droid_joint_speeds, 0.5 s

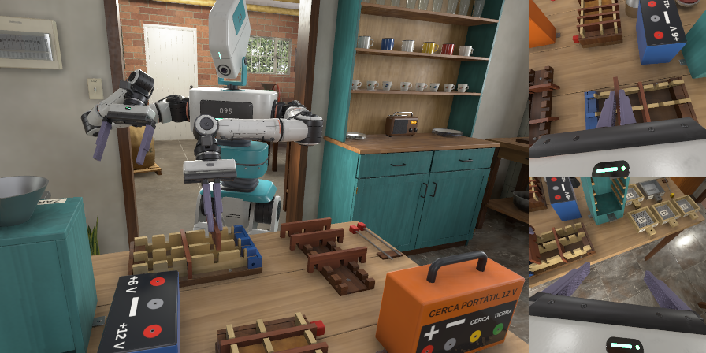R joints 75 47 -48 125 -116 108 62, 492 -215 231, 57 0 -82, 0 -100 0, 128. L joints 90 18 -88 81 -123 93 91, 628 131 122, 47 27 -84, 50 -87 0, 9. Torso joints 347. Base. Camera 1302 382 486, -93 -18 -31, -20 98 4

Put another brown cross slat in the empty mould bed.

[0.00, 0.00, 0.00, 0.00, 0.00, 0.00, 0.00, 0.00, -0.04, -0.05, -0.02, -0.05, -0.03, -0.02, 0.05, 1.00, 0.000, 0.000, 0.000, 0.000]
